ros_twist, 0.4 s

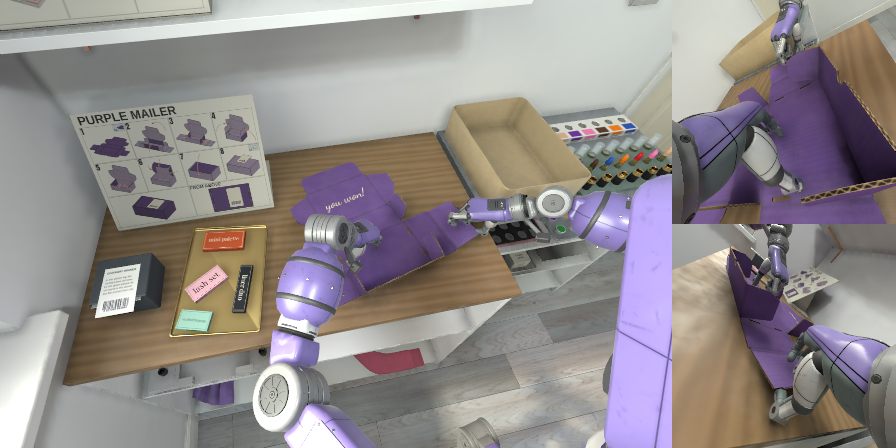R 568 -245 808, 22 17 -96, 58 77 27, 29, tips 16 16 107, 16 78 108, 6 44 74, -10 40 66. L 604 37 817, 0 0 -100, -31 95 0, 49, tips 15 -3 125, 15 -90 125, 6 -44 74, -10 -40 66. Base. Camera 253 271 1548, 52 -24 -82, -41 -91 0

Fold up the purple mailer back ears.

right_twist: {linear: {x: 0.000, y: 0.021, z: 0.051}, angular: {x: 0.18, y: -0.01, z: 0.03}}
right_gripper: {position: 0.029}
right_thumb: {thumb_x: 0.000, thumb_y: 0.000, thumb_z: 0.000}
right_index: {index_x: 0.000, index_y: 0.000, index_z: 0.000}
right_middle: {middle_x: 0.000, middle_y: 0.000, middle_z: 0.000}
right_ring: {ring_x: 0.000, ring_y: 0.000, ring_z: 0.000}
left_twist: {linear: {x: 0.000, y: 0.000, z: 0.000}, angular: {x: 0.00, y: 0.00, z: 0.00}}
left_gripper: {position: 0.025}
left_thumb: {thumb_x: 0.002, thumb_y: -0.025, thumb_z: 0.000}
left_index: {index_x: 0.002, index_y: 0.024, index_z: 0.000}
left_middle: {middle_x: 0.001, middle_y: 0.000, middle_z: -0.012}
left_ring: {ring_x: 0.000, ring_y: -0.001, ring_z: -0.011}
cmd_vel: {linear: {x: 0.000, y: 0.000}, angular: {z: 0.000}}
